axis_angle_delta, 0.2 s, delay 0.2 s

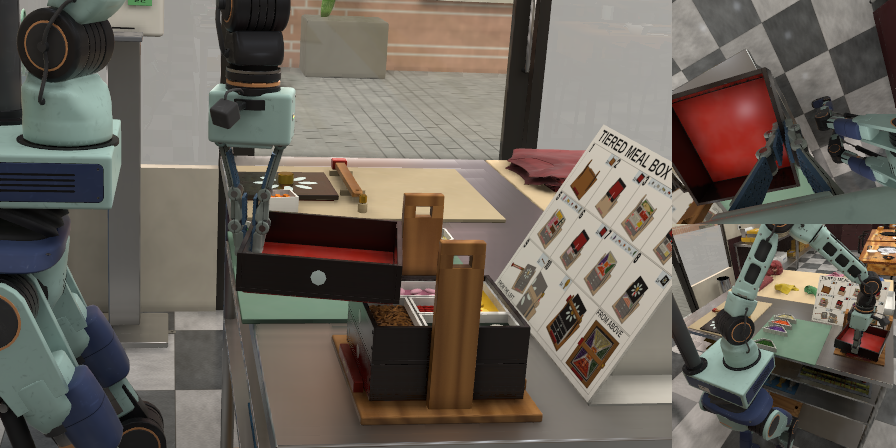R 279 -395 177, 0 -1 -100, -98 18 0, 5. Base. Camera 193 -1682 578, 14 95 -28, 99 -13 5

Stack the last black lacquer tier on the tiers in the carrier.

position: 0.0 -0.5 -2.0; rotation: -0.16 -0.16 0.97 5.1; gripper: 0.0
base: 0.0 0.0 0.0
